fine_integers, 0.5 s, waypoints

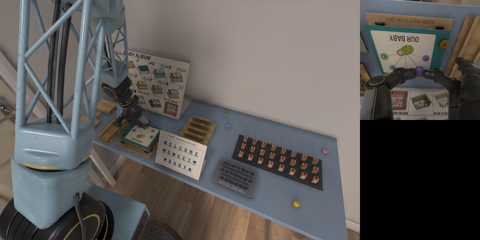R 544 150 867, 18 0 -98, 9 100 2, 12, tips 0 -20 159, 30 95 176, 0 15 160, -30 95 176. Base. Camera 51 -281 1540, 63 26 -73, 34 -94 -4
54432,15021,86677,1388,29611,160,1209,0,-2021,15897,3034,9532,17577,0,1518,16015,-3034,9471,17615,0,0,0

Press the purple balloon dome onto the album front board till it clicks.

53725,16597,85965,1386,29613,217,3,0,-336,14874,3034,9478,17601,0,-985,14411,-3034,9479,17605,-20,8,0
